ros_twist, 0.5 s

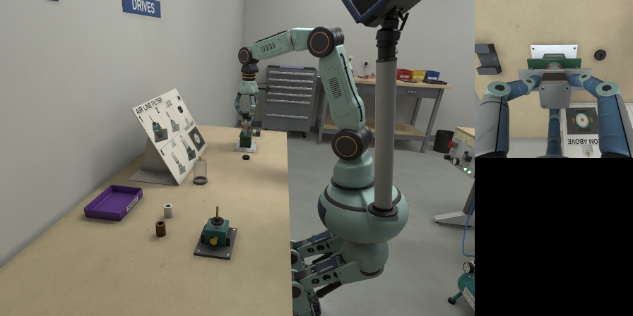R 385 -231 169, -2 0 -100, 51 86 -1, 43, tips 0 -30 146, 28 16 146, -23 14 145. Base. Camera 258 1101 497, 11 -92 -38, -99 -14 4

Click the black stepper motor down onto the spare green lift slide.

twist: {linear: {x: 0.000, y: 0.000, z: 0.000}, angular: {x: 0.00, y: 0.00, z: 0.00}}
gripper: {position: 0.059}
thumb: {thumb_x: 0.000, thumb_y: -0.016, thumb_z: 0.003}
index: {index_x: 0.011, index_y: 0.008, index_z: 0.001}
middle: {middle_x: -0.019, middle_y: 0.011, middle_z: 0.003}
cmd_vel: {linear: {x: 0.000, y: 0.000}, angular: {z: 0.000}}
